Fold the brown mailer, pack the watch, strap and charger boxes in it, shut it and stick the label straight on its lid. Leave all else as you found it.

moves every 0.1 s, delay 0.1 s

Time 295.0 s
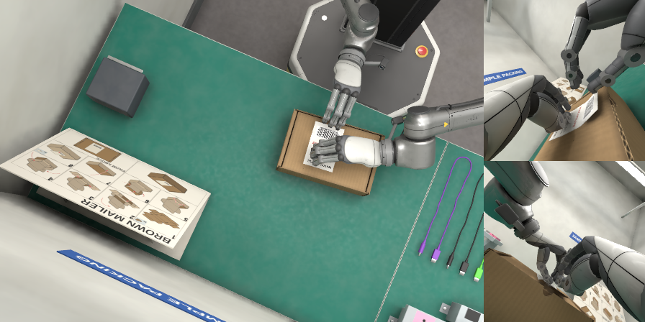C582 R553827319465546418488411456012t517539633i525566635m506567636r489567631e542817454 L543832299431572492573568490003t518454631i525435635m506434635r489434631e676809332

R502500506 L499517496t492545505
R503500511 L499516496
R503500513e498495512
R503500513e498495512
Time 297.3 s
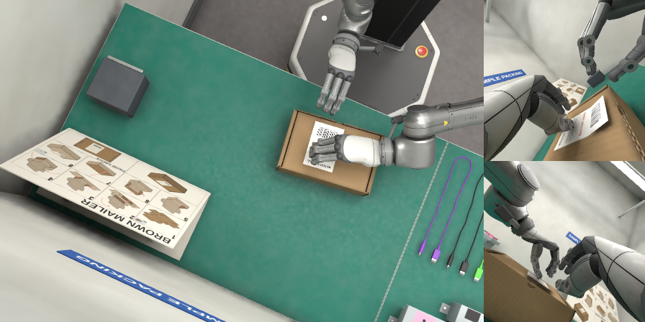C582 R547823328465546418488412455020t516533634i525569635m506569635r488570631e537812464 L542828300432573492573567490020t515471636i525435635m506434635r489434631e675810332

R462484502t499495500i500505500m500505500r500505500 L511512532t497521500
R462485501t500498500i500502500m500502500r500502500 L505519516t497517500e504505513
R460485499t499496500i500505500m500505500r500505500 L501520505t498515500
R459485499t500498500i500502500m500502500r500502500 L499516504t497515500
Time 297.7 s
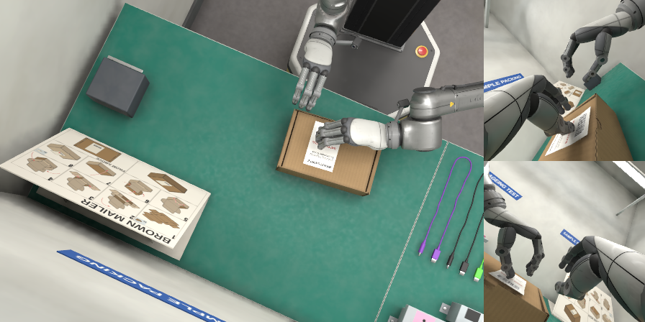C582 R532817329466546418488412455029t515528634i525573635m506573635r488574632e526808467 L547828309432573490573567489022t515473636i525435635m506434635r489434631e679814342

R460486499t499495500i500505500m500505500r500505500 L497508506t497517501
R463488500t500498500i500501500m500501500r500501500 L497500508t497518502
R473490501t499495500i500504500m500504500r500504500 L501499515t497517502
R483492501i500504500m500504500r500503500 L505502521t498513501
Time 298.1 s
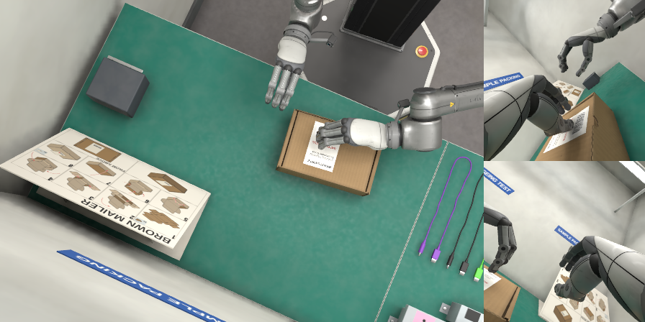C582 R516811329466546418488412455037t514524634i525578635m506578635r488578632e512802467 L547829310433573491574567489019t515470635i525435635m506434635r489434631e679814343

R493495501 L506510518t498509501
L504516509t499507501
L502515503t499507501
L500510502t498510501
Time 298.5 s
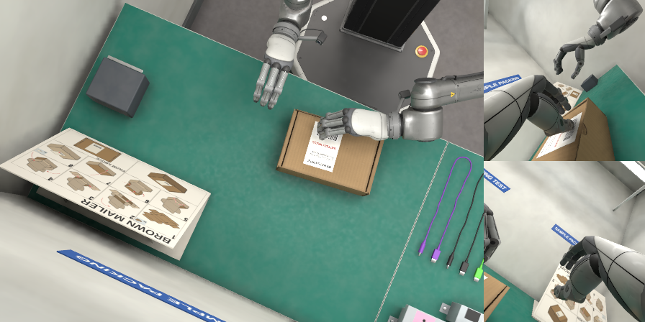C582 R511809329465546418488411455044t514521634i525581635m506581635r488581632e508800467 L548829315432573491573567489016t516467635i525435635m506434635r489434631e680816348

L498498502
L498488502
L500488502
L502493501t499503501
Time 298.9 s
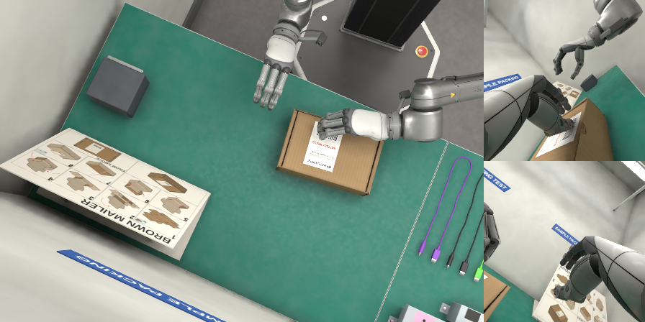C582 R511809329465546418487412455045t514521634i525582635m506582635r488581632e508800467 L548829315433573492574567490020t515471635i525435635m506434635r489434631e680816348

Lt501492499
Lt502489499
hold
Lt501495499
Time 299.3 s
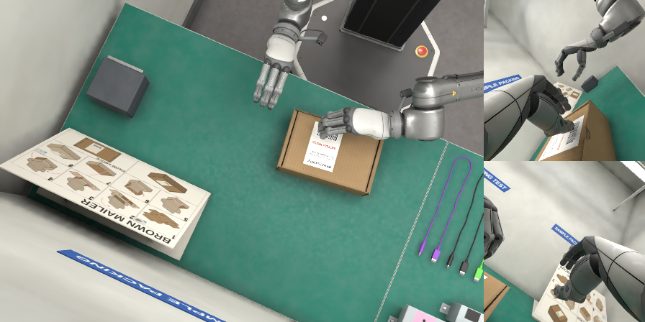C582 R511809329465546418488411455045t514521634i525582635m506582635r488581632e508800467 L548827315433573492574567490018t515469635i525435635m506434635r489434631e680816348

R502499502
R503499503
R503499503
hold
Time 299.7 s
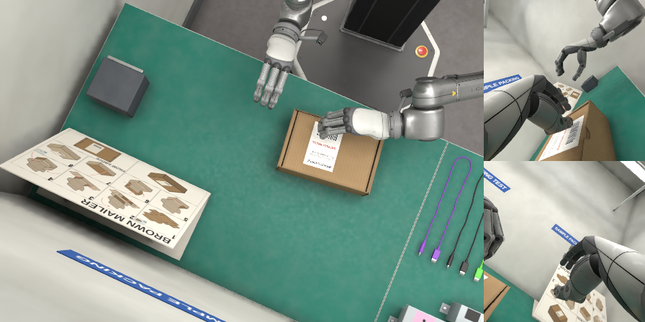C582 R511809329465546418488412455045t514521634i525582635m506582635r488581632e508800468 L548827315433573492574567490013t516464634i525435635m506434635r489434631e680816348

R501499501
hold
Lt500501500i500499500m500499500r500499500
L504498499
L510495497i500499500
L521490492t499504500i500496500m500496500r500496500
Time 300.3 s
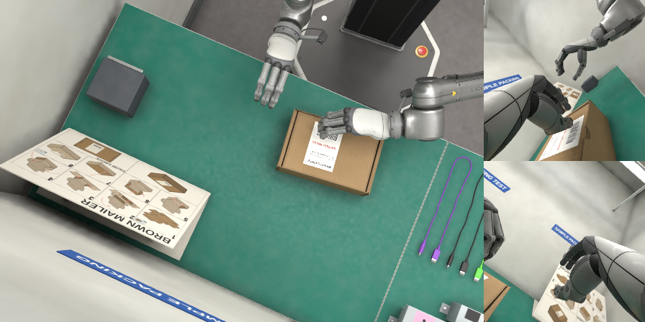C582 R512809330465546418488411455045t514521634i525582635m506582635r488581632e508800468 L548827315433573492574567490015t516465634i525434635m506434635r489433631e680816348

L532485487t500501500i500499500m500499500r500499500e529488489
L540480484t499504500i500496500m500496500r500497500e537482486
L543479483t500501500i500499500m500499500r500499500e542477483
L544479483t499504500i500496500m500496500r500496500e544473481
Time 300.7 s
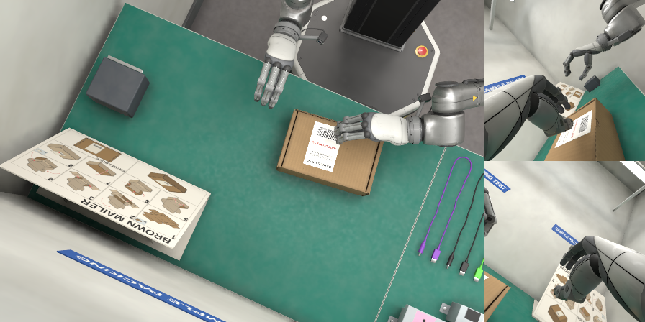C582 R512809330465546418488411455045t514521634i525582635m506582635r488581632e509800468 L559821310433573492574567490020t516467634i525432635m507431635r489431631e691811344

L543479483t500501500i500499500m500499500r500499500e544469481
L542479483t499504500i500496500m500497500r500496500e543465481
L541480483t500501500i500499500m500499500r500499500e541462482
L533484486t499504500i500496500m500496500r500496500
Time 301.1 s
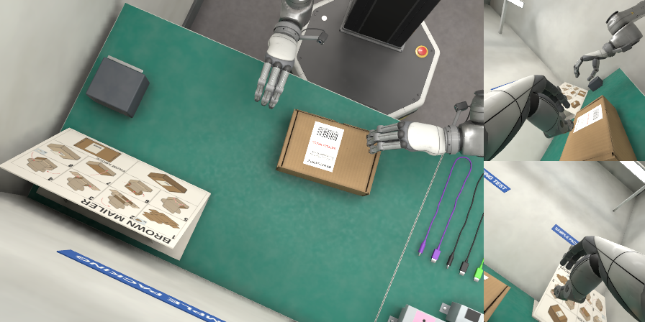C582 R512809330465546418488411455045t514521634i525582635m506582635r488581632e509800468 L577813302432573492574567490026t515470634i525428635m507428635r489428631e709799337

L522488491t499506500i500494500m500494500r500494500
L511494497t499508500i500492500m500492500r500492500
hold
hold
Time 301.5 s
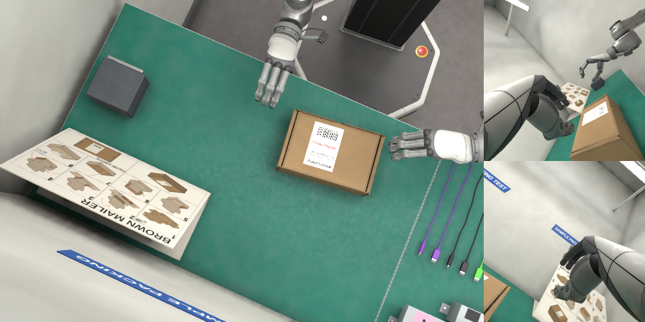C582 R512809330465546418488411455045t514521634i525582635m506582635r488581632e509800468 L587808298432573492574567490038t514477634i525422635m507422635r489421632e719789333

hold
hold
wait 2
L499499501
hold
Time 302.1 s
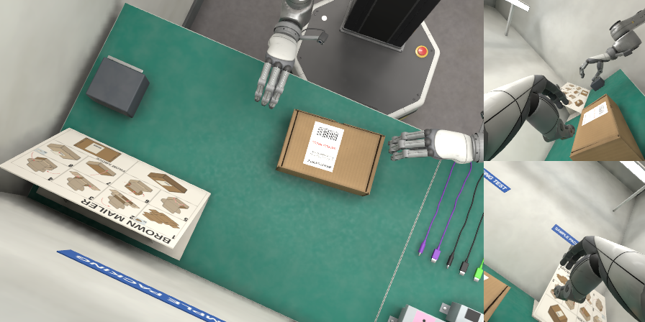C582 R512809330465546418488411455045t514521634i525582635m506582635r488581632e509800468 L587808298432573492574567490044t514480634i525419635m507419635r489418632e719789332

hold
hold
hold
hold
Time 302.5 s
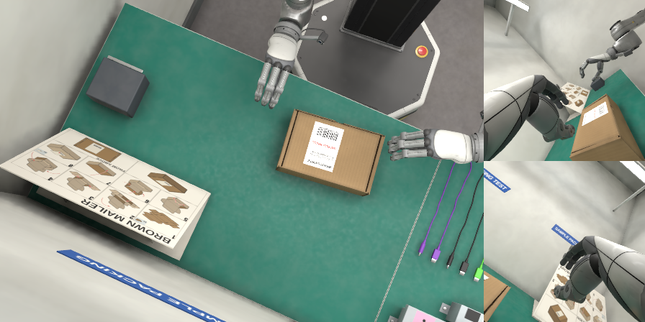C582 R512809330465546418488411455045t514521634i525582635m506582635r488581632e509800468 L587808298432573492574567490044t514480634i525419635m507419635r489418632e719789332

hold
hold
hold
hold
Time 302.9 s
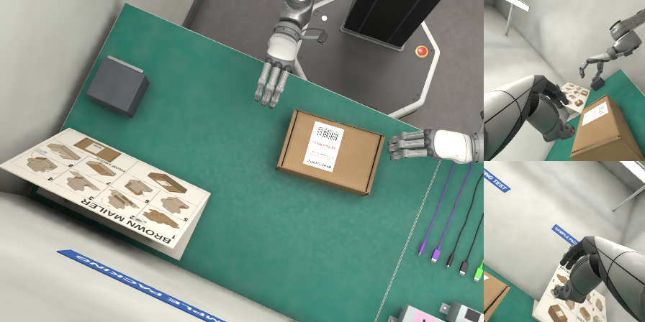C582 R512809330465546418488411455045t514521634i525582635m506582635r488581632e509800468 L587808298432573492574567490044t514480634i525419635m507419635r489418632e719789332

done
